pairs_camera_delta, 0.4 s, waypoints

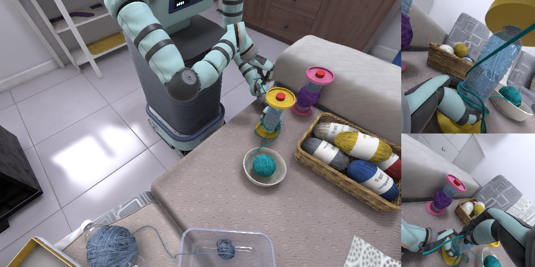R 244 -201 741, 20 61 77, 85 29 -45, 0, tips 12 44 102, 19 37 104, 3 36 105. L 284 -35 804, -42 86 -28, -90 -33 29, 45, tips 14 -14 104, 18 -73 107, 4 -72 105. Camera 677, -4 -59 -81

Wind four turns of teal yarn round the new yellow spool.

R: position x=-75 y=+76 z=-22 rotation rx=-1.9 ry=+11.7 rz=+6.2 thumb thumb_x=+4 thumb_y=+13 thumb_z=-7 index index_x=-3 index_y=-11 index_z=-6 middle middle_x=+2 middle_y=-6 middle_z=-3 | L: position x=+0 y=+1 z=+2 rotation rx=+0.3 ry=-0.2 rz=+0.1 grip=-15 thumb thumb_x=+0 thumb_y=-19 thumb_z=-4 index index_x=+0 index_y=+5 index_z=+0 middle middle_x=+0 middle_y=+12 middle_z=-2
